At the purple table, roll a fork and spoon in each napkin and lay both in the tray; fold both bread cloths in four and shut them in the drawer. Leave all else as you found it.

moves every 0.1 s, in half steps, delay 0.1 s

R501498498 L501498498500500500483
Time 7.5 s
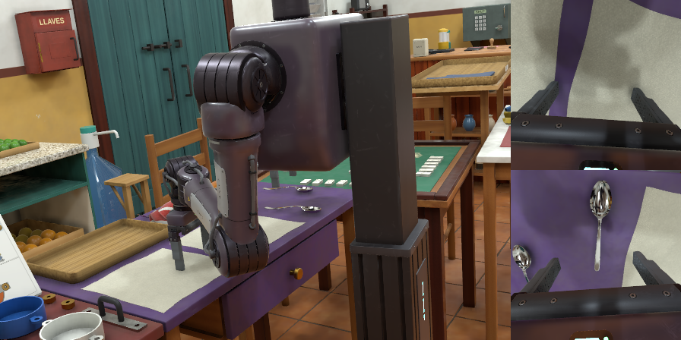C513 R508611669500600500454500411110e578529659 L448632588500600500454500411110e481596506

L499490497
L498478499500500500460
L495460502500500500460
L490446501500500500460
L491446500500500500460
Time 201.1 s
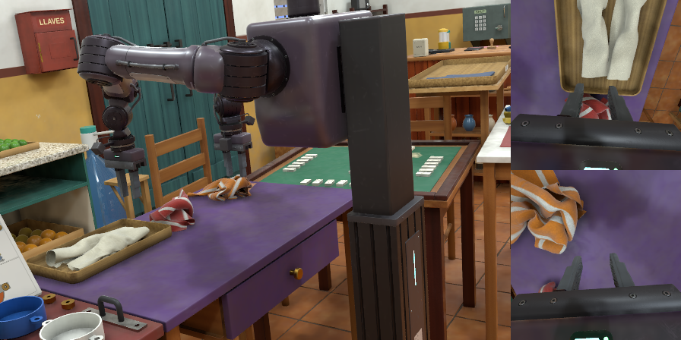C513 R473610695500600500581500442041e538508711 L404603638500600500419500559036e419509568

R497494497 L505498498
R489488494 L510500497
R476478489 L518502496
R464470487 L525502496
R457464484 L529502496500500500497
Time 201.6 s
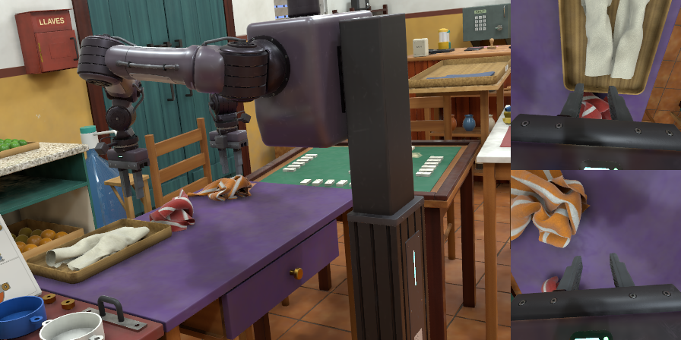C513 R469607694500600500581500442041e535508710 L407603637500600500419500559036e419509568

R451462482 L534502495
R449468481 L536502496
R446478480 L536504496
R445488482500502500505 L536504496
R441494480 L535502498
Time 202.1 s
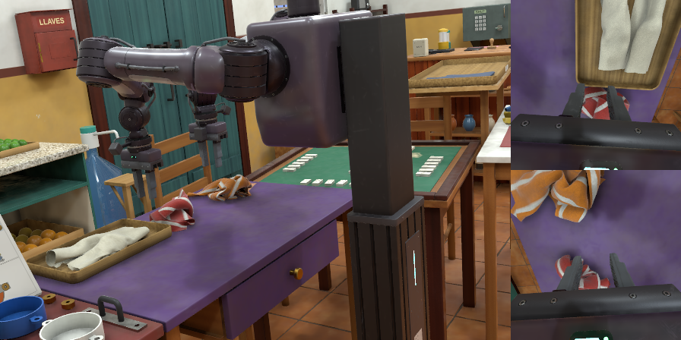C513 R454599690500600500581500442041e524504705 L416604637500600500419500559033e418510567

R441498480500500500508 L533502497
R444498479e441502459 L533502497
R453498483501500503509 L529502498
R466498488501500503500 L520500497500500500497
R481500493 L514500497
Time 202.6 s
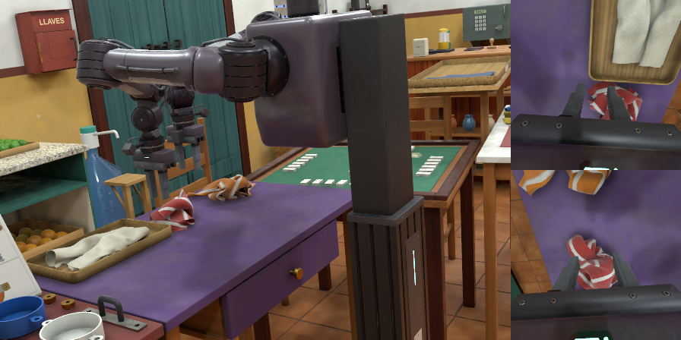C513 R439599685500600500581500441050e509505696 L424605636500600500419500559033e418510567

hold
hold
hold
hold
L503498499
hold
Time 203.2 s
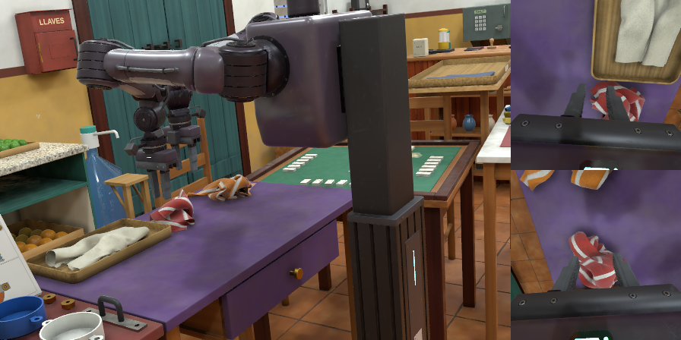C513 R437599685500600500581500441050e507505694 L425605636500600500419500559030e418511567

hold
R503498499
hold
L502500501
R502498501
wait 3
L508506507
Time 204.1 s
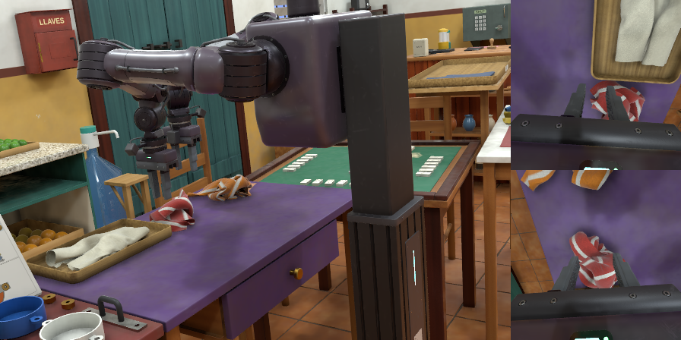C513 R437599685500600500581500441050e507505694 L425605636500600500419500559030e418511567

L515516516500500500496
L524528526e511514540
R503498499 L530536535500500500492
L531544537
L530548535
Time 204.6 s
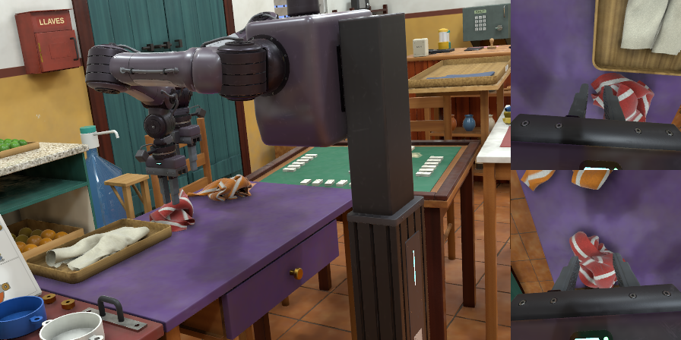C513 R437599685500600500581500441050e507505694 L430613643501600500419501559022e420514574

L521552523
L513554511
L505544504
L501530498
L501516496
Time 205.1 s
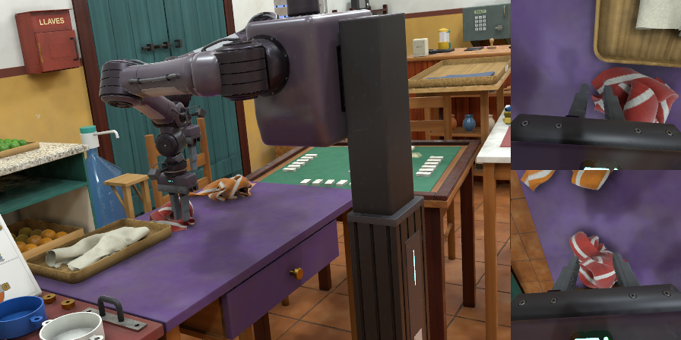C513 R437599685500600500581500441050e507505694 L434626648501600500419501559022e424523583

hold
L503498499499500502500
hold
hold
hold
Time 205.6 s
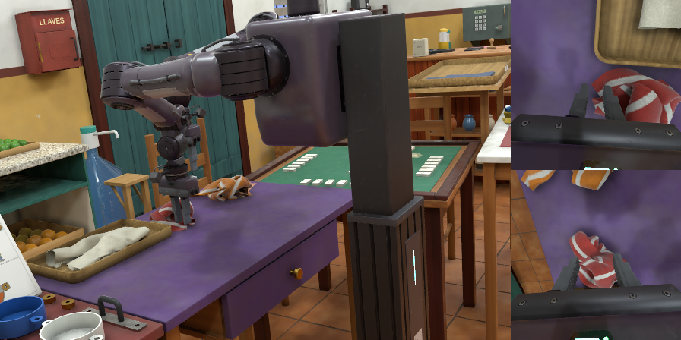C513 R437599685500600500581500441050e507505694 L434628648500600500419500559022e424524583

hold
L499498497
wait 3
L501502496
L501508498502500501503
L501512498
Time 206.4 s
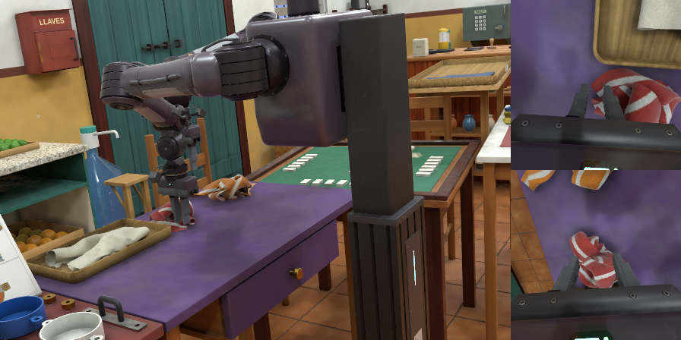C513 R437599685500600500581500441050e507505694 L434628648500600500419500559022e424524583

L499516497501500498504
L498514499
L500508500
L501504498
hold
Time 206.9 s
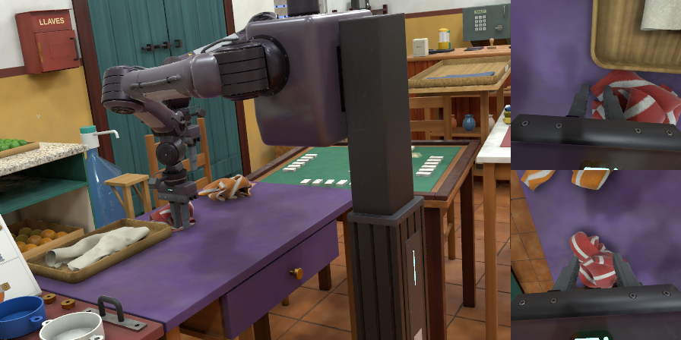C513 R437599685500600500581500441050e507505694 L433632648500600500419500559022e424527583

hold
hold
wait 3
L503502499
L503504499
L501504498
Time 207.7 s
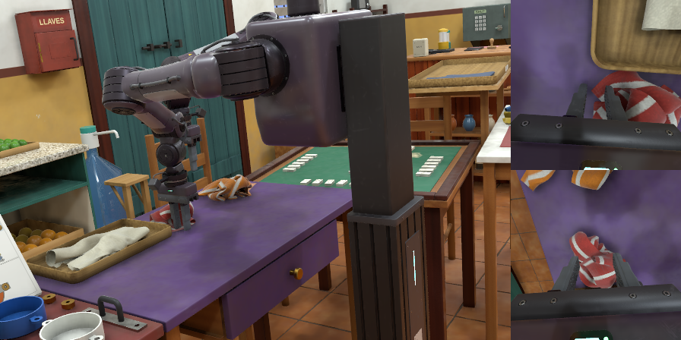C513 R437599685500600500581500441050e507505694 L433632648500600500419500559026e424527583

hold
hold
L501504496500500500496
hold
L501504498500500500492
hold
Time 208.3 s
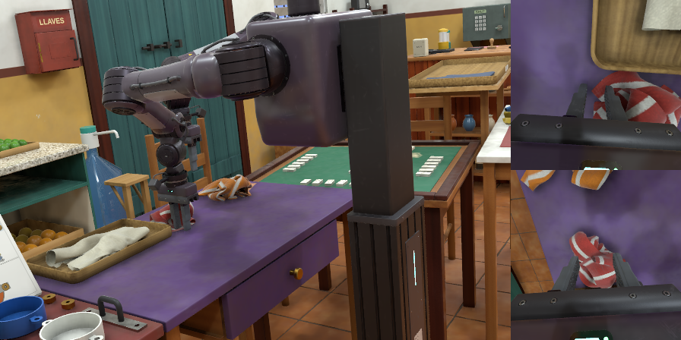C513 R437599685500600500581500441050e507505694 L433632648500600501419500559026e424527583

hold
L503502497
L504502495498500499495
L503504497
hold
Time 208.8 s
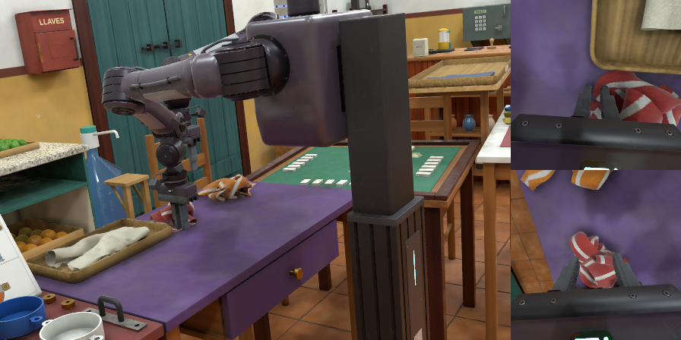C513 R437599685500600500581500441050e507505694 L433632648500600501419500559013e424527583

hold
L503504497500500500493
L503502497500500500493
L504504495498500499495
hold
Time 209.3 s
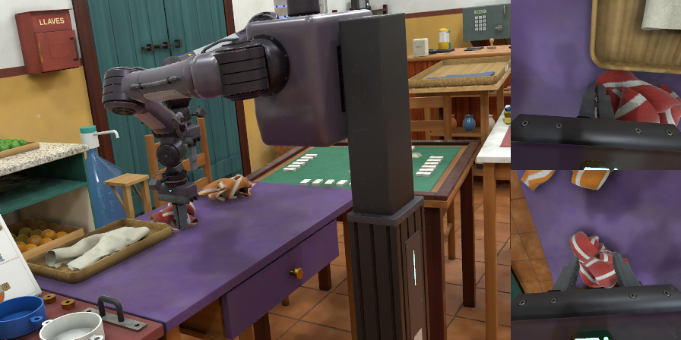C513 R437599685500600500581500441050e507505694 L433632648500600501419499559003e424527583

hold
L501502496
hold
L501504496
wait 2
R508498503 L504490495
R517496506 L506472496
R530494511 L507448498
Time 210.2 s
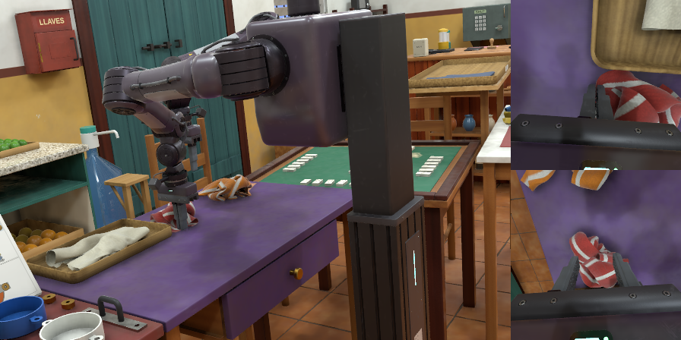C513 R438599686500600500581500441050e508505696 L434631648500600500419500559002e424526583

R539492516 L510430497
R550492521498500499500 L510422497501500503500
R557492523 L509418499502500505500e498450493
R561492525 L510418502504500508500e503438497
R563492525 L510418502504500508500e506436496
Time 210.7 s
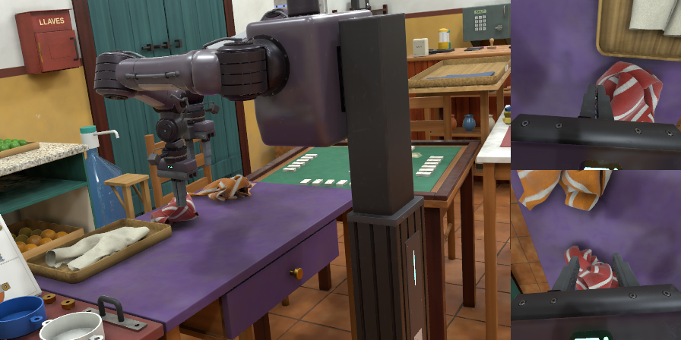C513 R448597690500600499581500441050e518504702 L435613648498600501419498559002e422516580

R566492524 L508418501504500506500e511428493
R562492523 L509416499506500507500e514432492
R553494518 L507416498505502508500e517430489
R542496513501500498497 L504418500505500508500e519434488
R531498507 L502418501507500509500e516446485
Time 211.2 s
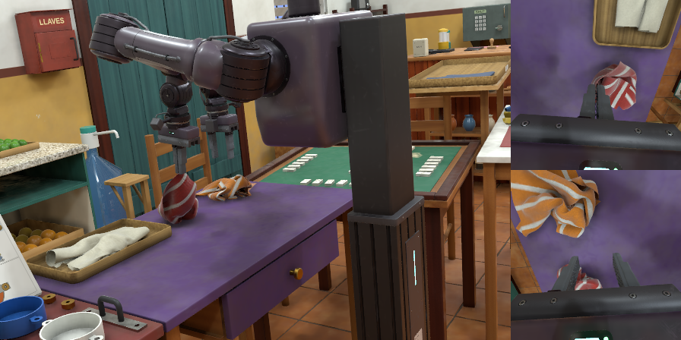C513 R465595697500600499581500441050e535503709 L438590649491599506420489559002e425496577

R526498503 L500418500507500509500e519448484
R522498504502500501496 L501418498507500509500e525444484
R522498504502500501497 L501418498507500509500e532438482
R524498505500500500500 L503416499507500509500e532444482
R525498503 L502416501507500511500e532450482
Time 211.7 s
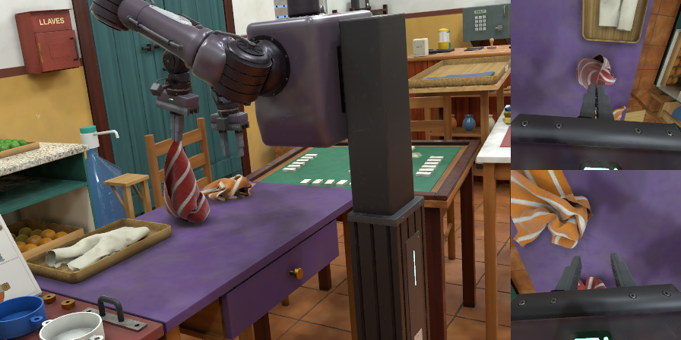C513 R472595699500600500581500441044e542503711 L438567649482597513421478557002e432479571

R524498505 L500416500507500511500e537452482
R524498505500500500497 L501418498505500508500e544448478
R522500504 L501420498505500508500e540456479
R521498501 L500426500507500509500e530470483
R516498502 L501442498506500507500
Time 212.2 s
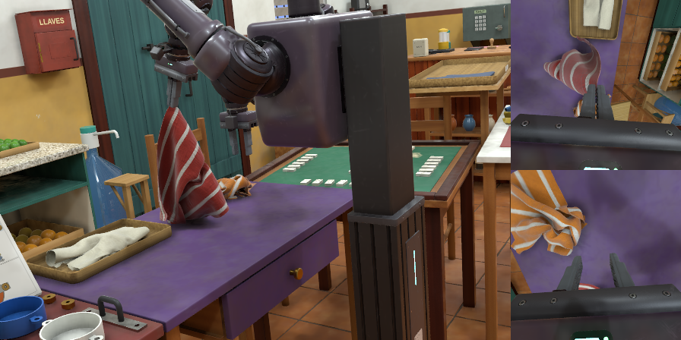C513 R480596701500600500581500441041e549504712 L438542650472594520424466555001e444464563

R510498502 L499460497502500505500
R504498500 L499480497501500503500
hold
hold
hold
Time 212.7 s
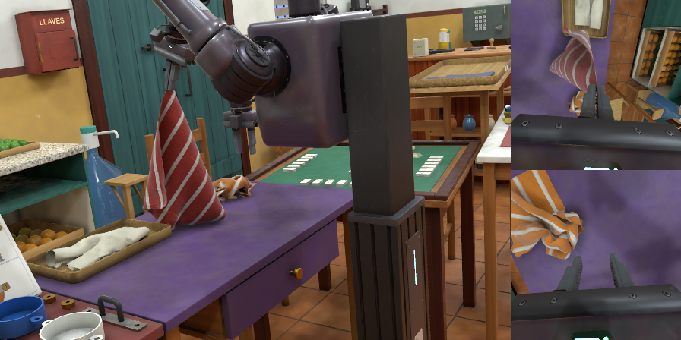C513 R481595702500600500581500441041e551504712 L438535650470593522425463554001e445462562

hold
hold
R501498496
R500498496
R500498496
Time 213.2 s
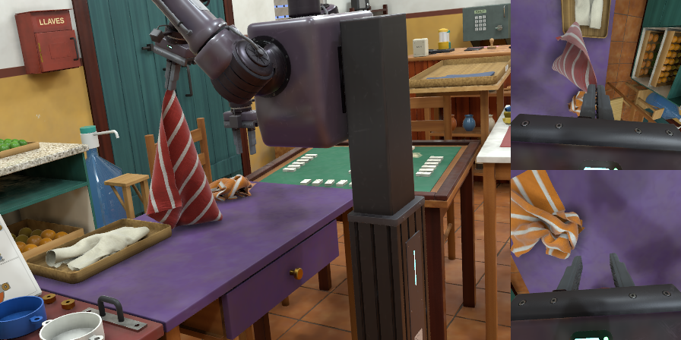C513 R482595702500600500581500441041e551504712 L438535650470593522425463554001e445462562

hold
hold
hold
hold
hold
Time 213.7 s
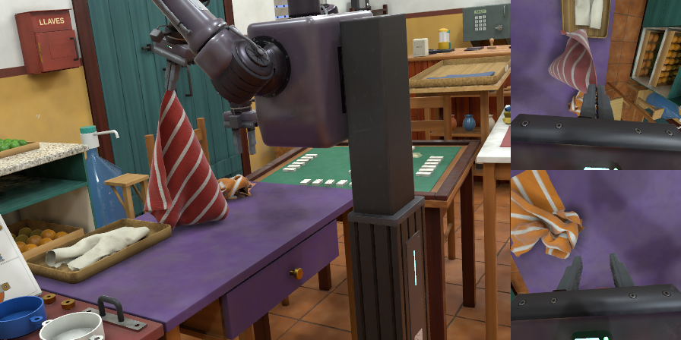C513 R481595702500600500581500441041e551504712 L438535650470593522425463554001e445462562

hold
hold
hold
hold
hold
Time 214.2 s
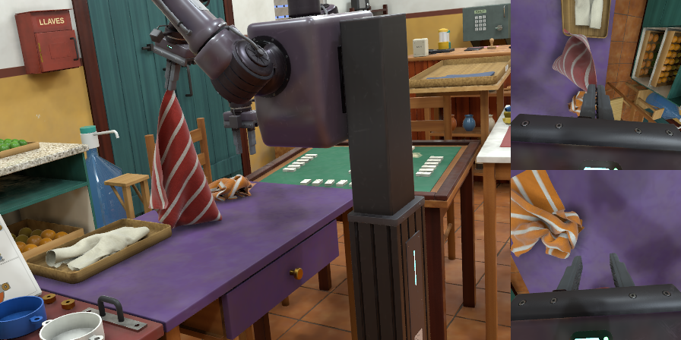C513 R481595702500600500581500441041e551504712 L438535650470593522425463554001e445462562

hold
hold
hold
hold
R500500494497500503500 L501496496499504502500
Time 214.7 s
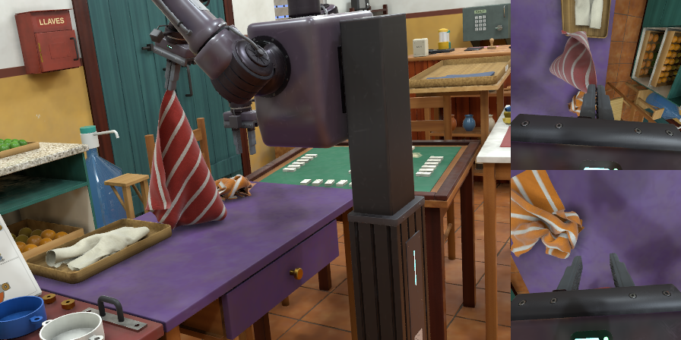C513 R481595702500600500581500441041e551504712 L438535650470593522425463554001e445462562

R497500490493500506500 L500492494497508503500
R496500488488500510500 L501488492497514503500
R495502485483500513500 L502484490496518505500
R495502483480500514500e527510502 L502482490493520506500
R494502483480500514503 L502480490492522505500
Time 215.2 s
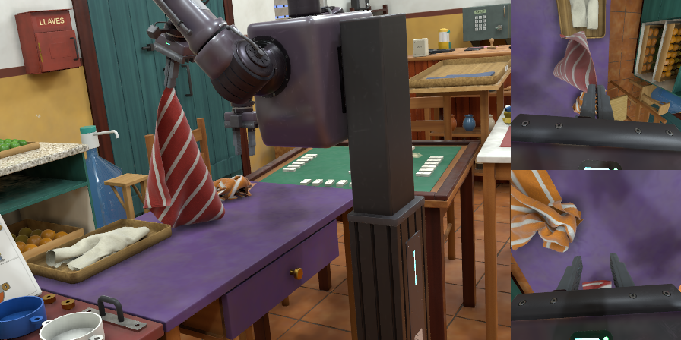C513 R480596700493599490581500441041e556506713 L438533649469593522432462563001e446461560

R492502482479500516500 L502482488492522504500
R492502482479500516504 L502482490494522504500
R494502483477500515500 L502482490493522506500
R494500483477500515500 L502482488493520506500
R495500483479500516500 L502480488493520506500
